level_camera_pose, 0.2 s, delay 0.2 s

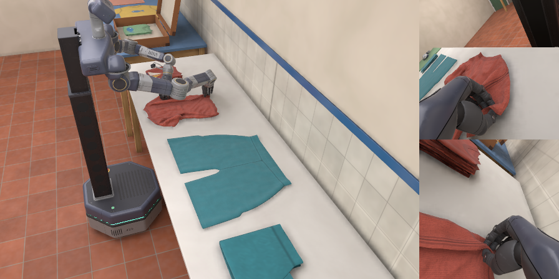R -12 1208 2002, -1 100 6, -8 -6 99, 3, tips 16 42 121, 21 59 124, 4 61 124, -13 60 122, -28 62 109. L -275 1212 1980, -2 99 -10, 17 11 98, 4, tips 16 -42 121, 21 -60 124, 4 -63 124, -13 -62 121, -27 -63 109. Base. Camera 1226, 1 62 79, 100 -1 0
R497802750499600506492494599003t500500500i500500500m500500500r500500500l500500500 L431803745498599490517511598004t500500500i500500500m500500500r500500500l500500500 B500500500

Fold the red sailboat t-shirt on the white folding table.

R497802751499600506492494599000t501507498i500494499m500496500r500496500l500496500 L431803744498599490517511598000t500494498i500506498m500505499r500505500l500505500
